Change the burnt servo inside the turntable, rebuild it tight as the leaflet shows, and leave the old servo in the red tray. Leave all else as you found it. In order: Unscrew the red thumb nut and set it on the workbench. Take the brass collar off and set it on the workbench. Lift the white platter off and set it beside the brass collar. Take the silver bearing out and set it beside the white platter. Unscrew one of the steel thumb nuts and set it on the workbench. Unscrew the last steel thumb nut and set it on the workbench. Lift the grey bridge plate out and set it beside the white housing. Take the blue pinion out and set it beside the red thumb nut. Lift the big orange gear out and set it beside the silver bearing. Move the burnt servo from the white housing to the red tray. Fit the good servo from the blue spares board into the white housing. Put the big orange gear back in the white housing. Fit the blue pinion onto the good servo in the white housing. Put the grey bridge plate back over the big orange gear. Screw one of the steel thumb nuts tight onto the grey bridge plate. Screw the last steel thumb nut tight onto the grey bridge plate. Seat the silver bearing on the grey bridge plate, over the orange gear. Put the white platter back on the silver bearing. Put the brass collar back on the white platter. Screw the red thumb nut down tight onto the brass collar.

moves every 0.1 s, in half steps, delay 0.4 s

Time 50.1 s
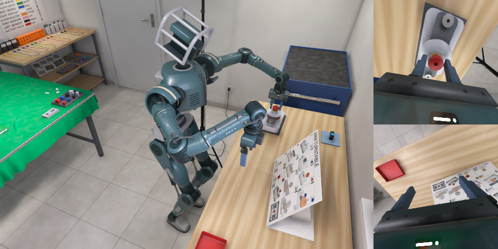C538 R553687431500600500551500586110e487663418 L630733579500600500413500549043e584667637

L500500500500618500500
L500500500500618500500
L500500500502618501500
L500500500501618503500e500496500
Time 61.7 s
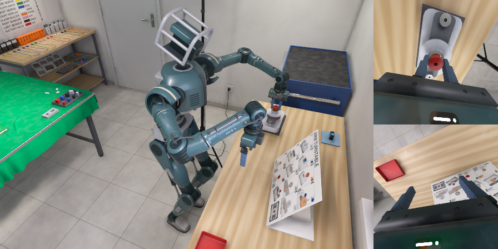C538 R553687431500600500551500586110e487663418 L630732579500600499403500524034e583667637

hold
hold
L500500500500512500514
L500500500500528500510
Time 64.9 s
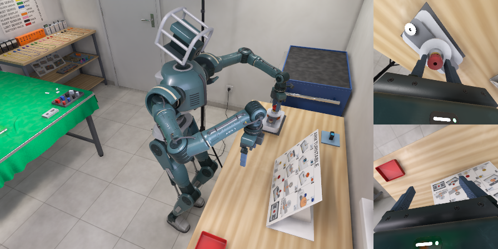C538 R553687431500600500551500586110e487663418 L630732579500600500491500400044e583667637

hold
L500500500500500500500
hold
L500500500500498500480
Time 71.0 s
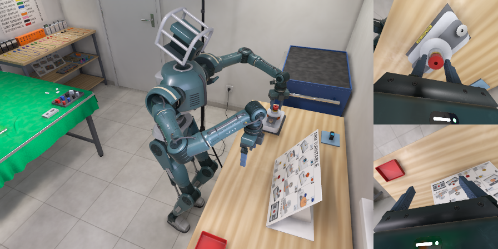C538 R553687431500600500551500586110e487663418 L630732579500600500600500506044e584666637

L500500500501438498500
L500500500501406498500
L500500500501390498500e499496502
L500500500501388498500
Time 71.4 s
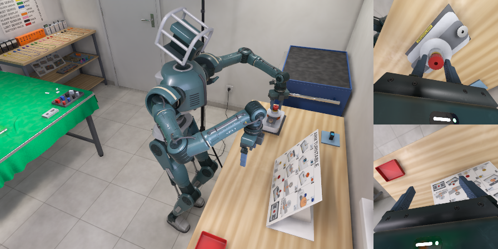C538 R553687431500600500551500586110e487663418 L631732579500600500599500517036e584666637

L498500499501390498500
L498500499501390498500
L498500499501388498500
L498500499501388498500e499496502
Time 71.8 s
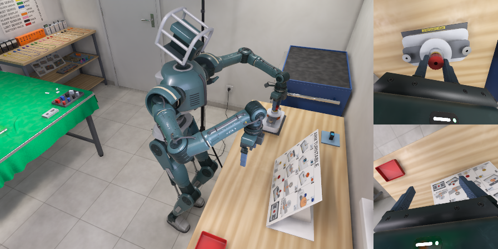C538 R553686431500600500551500586110e487663418 L631732579500600500559500581035e584666637

L498500499503390499500
L498500499503390499500
L499500497503390499500
L499500497503390499500
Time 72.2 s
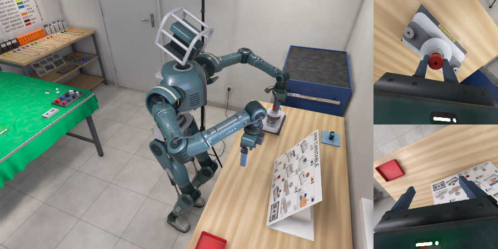C538 R553686431500600500551500586110e487663418 L631732579500600499479501598035e583666637

L499500497501390498500e504494497
L499500497499388497500
L499500497498388499500
L500500496498396499500
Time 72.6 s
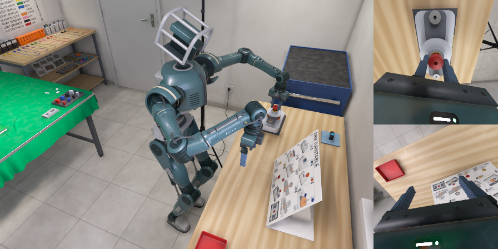C538 R553687431500600500551500586110e487663418 L631732579500600501414500551035e584667637

L500500496500436500500
L502500496500478500500
hold
hold
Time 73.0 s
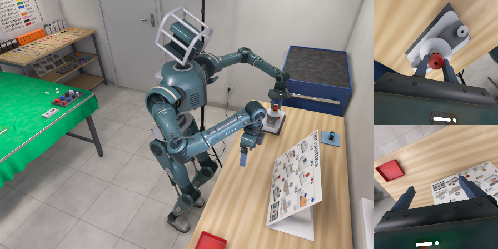C538 R553686431500600500551500586110e487663418 L630732579500600500404500471035e583667637

L502494496
L502490496
hold
hold
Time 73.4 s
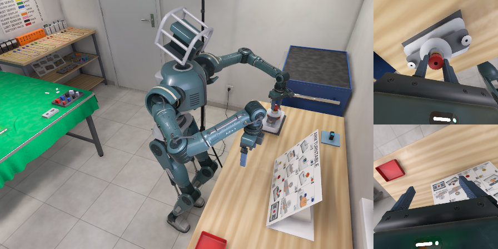C538 R553686431500600500551500586110e487663418 L630732579499600501408500461035e584667637

hold
hold
L496482498500504500500
L489466495500514500500
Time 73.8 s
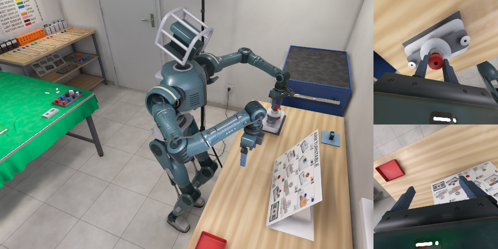C538 R553687431500600500551500586110e487663418 L631730579500600500408500462035e584666637

L468478480500542500500
L444504464500572500500
L428522452500594500500e504498497
L419532447499606502500
L417534446499610502500
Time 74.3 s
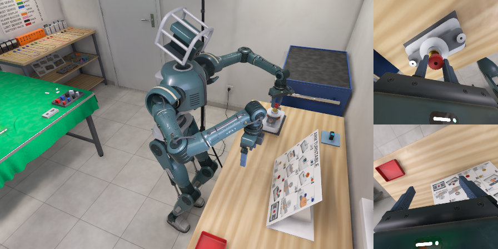C538 R553687431500600500551500586110e487663418 L627726577500600500403500477035e583666638

L418536449499606502500
L419538447499606502500
L424544450501600503500e523516462
L441564462501578503500e521520461
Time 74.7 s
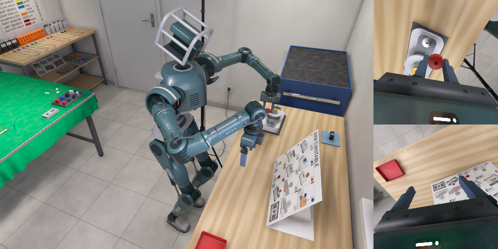C538 R553687431500600500551500586110e487663418 L610732566501600500414501550035e584667636

L460580476499552502500e515526469
L479580488498526499500
L493566497498508499500
L498546499
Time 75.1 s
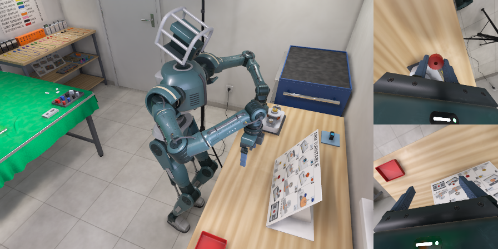C538 R553686431500600500551500586110e487663418 L595743555500600501469499595035e589671628

L502530501
L500522500500500500500
L500516500
L500508500
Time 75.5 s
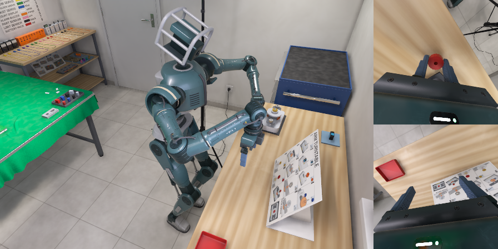C538 R553687431500600500551500586110e487663418 L592757554500600500480500598035e590676624

hold
hold
L499502502500500500514
L500500500
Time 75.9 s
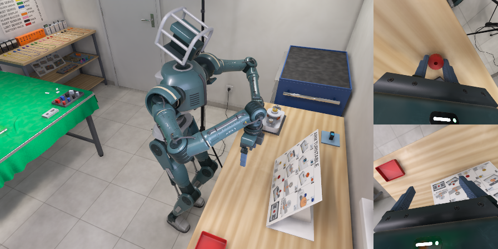C538 R553686431500600500551500586110e487663418 L592761554500600500480500598035e590678624

hold
hold
hold
hold
hold
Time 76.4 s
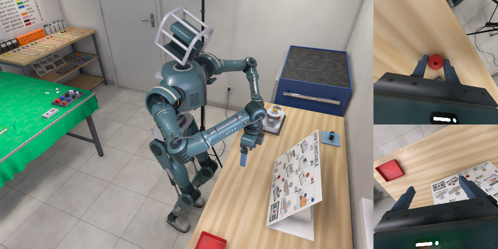C538 R553687431500600500551500586110e487663418 L592761554500600500480500598048e590678624

L499480502
L501458503
L509430504500510500500
L517414511502528501500
L534420521502560501500e490456529
L551438532500586500500
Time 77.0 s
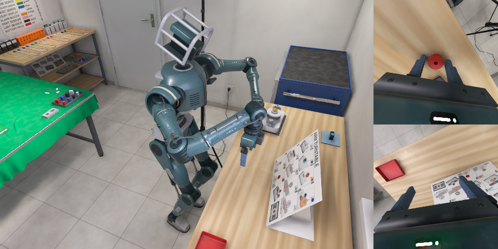C538 R553687431500600500551500586110e487663418 L592758554500600500480500598049e590676625

L561452539499600502500
L562462541501604503500
L560468540502604501500
L559468538500604500500
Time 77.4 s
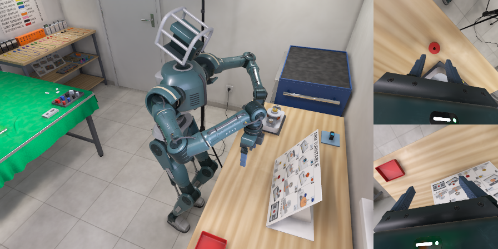C538 R553687431500600500551500586110e487663418 L597741557500600500512500599049e587668631

L561466539500606500500
L562466541500606500500e495486511
L562466541500604500500e496486505
L558470537500600500500e497492501
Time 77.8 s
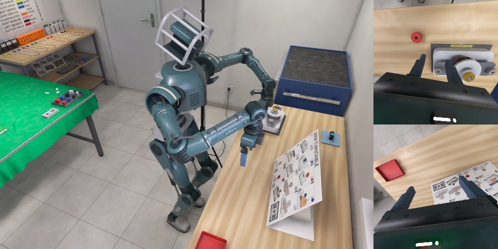C538 R553687431500600500551500586110e487663418 L611733566500600500578500562049e584666636

L545492531500582500500e501498498
L532516520501558498500
L517526511501532498500
L507524503
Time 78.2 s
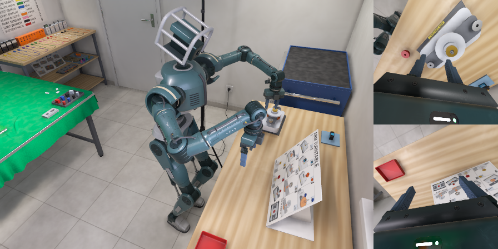C538 R553686431500600500551500586110e487663418 L624725575499600500599500489049e583663638

L502516501
L500508500
hold
hold
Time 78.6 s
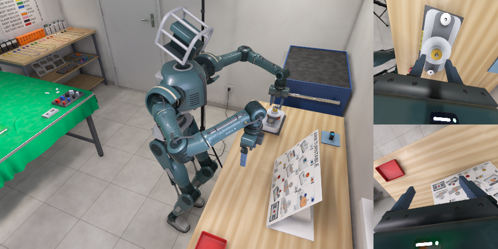C538 R553687431500600500551500586110e487663418 L630728579500600500589500454049e583664637

hold
L500510500500502500490
L498522499
L498526499
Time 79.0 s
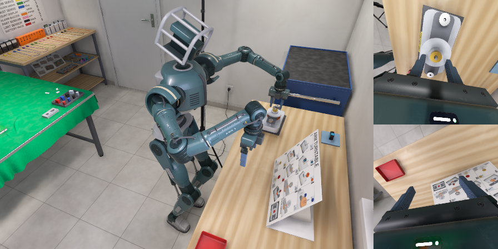C538 R553687431500600500551500586110e487663418 L630729579500600500589500454049e583664637

L500522500
L500516500
L500512500
L502506501
L502504501
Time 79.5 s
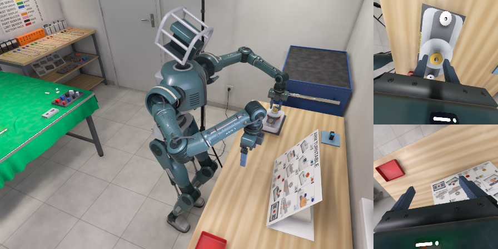C538 R553687431500600500551500586110e487663418 L630734579500600500588500453039e584666637

hold
hold
L502500501502498501481
L502498501
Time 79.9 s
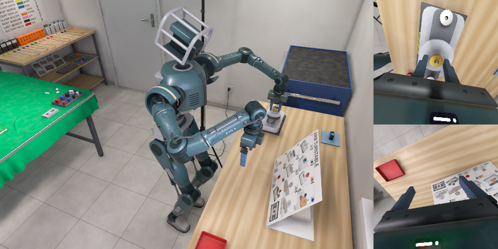C538 R553687431500600500551500586110e487663418 L630735579500600500588500453038e584666637

L500498500500500500500
hold
hold
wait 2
L500482500
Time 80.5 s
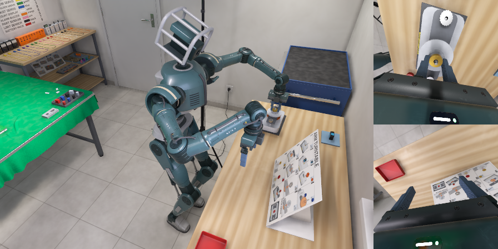C538 R553687431500600500551500586110e487663418 L630735579500600500588500453031e584666636

L498466499
L492454489
L482458473
L467486448
L453520428e525500468
L447538421
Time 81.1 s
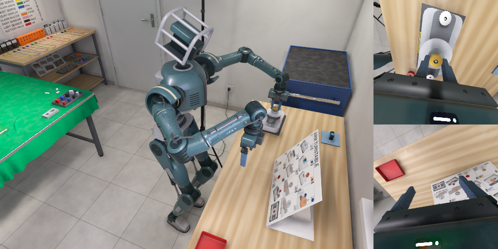C538 R553687431500600500551500586110e487663418 L630730579500600500588500453031e583665637

L447538421
L445540420
L445540420
L445540420
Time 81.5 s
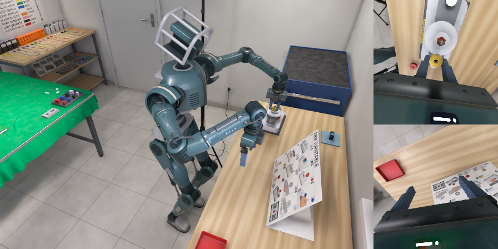C538 R553687431500600500551500586110e487664418 L622730566500600501588500453031e588665631

L447540421e524518432
L445540422e522518428
L447538421e518520422
L448540424
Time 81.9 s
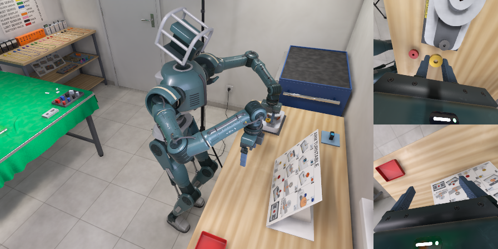C538 R553686431500600500551500586110e487663418 L610739549500600500588500453031e594669619

L455542433
L466546455
L483546476
L494538490
